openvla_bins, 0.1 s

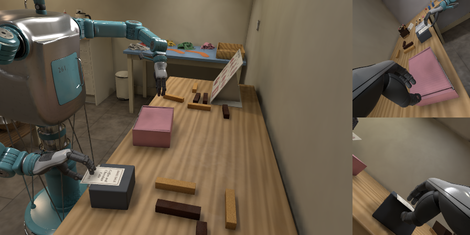R -272 170 727, 74 59 34, 68 -64 -36, 31, tips 15 24 124, 21 70 125, 4 70 125. L -81 -122 1139, -6 89 45, -29 -45 84, 26, tips 15 -26 124, 21 -67 125, 4 -67 125. Base. Camera 576, 5 -89 -46

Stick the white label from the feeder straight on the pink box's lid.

128 128 128 128 128 128 84 128 128 128 128 128 128 128 128 128 128 128 128 128 128 128 68 128 128 128 128 128 128 128 128 128 128 128 128
